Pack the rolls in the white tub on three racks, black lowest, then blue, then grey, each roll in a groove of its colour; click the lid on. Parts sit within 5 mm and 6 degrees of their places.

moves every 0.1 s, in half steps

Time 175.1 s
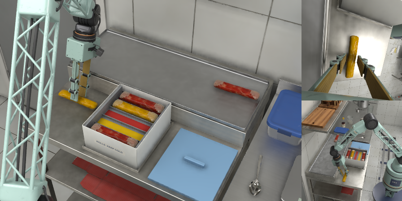C544 R428793567484594470455466417046e431632507

hold
hold
R500500500500500500496
R500502500
R500502500500500500488
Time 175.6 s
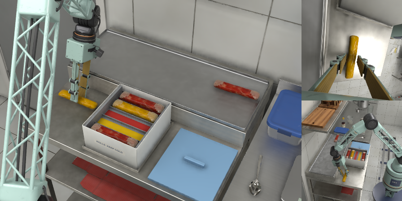C544 R428793567484594470455466417041e431632507

R500502500
hold
hold
R500502500500500500497
hold
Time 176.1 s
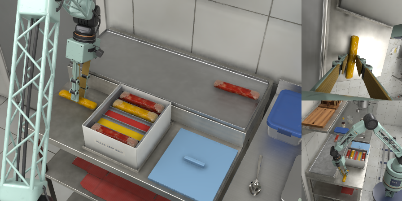C544 R428793567484594470455466417034e431632507

hold
hold
R499500497505500497500
R497498495513500494500
R496498492518500489500
R496498492524500485500
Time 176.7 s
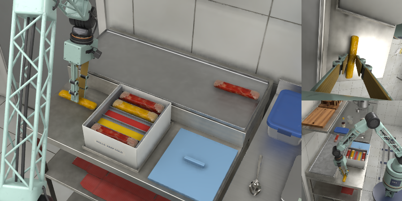C544 R428793566487597477454474415033e429628502

R495498490529500482500
R495498490526500486500
hold
R500500500503500499500
hold
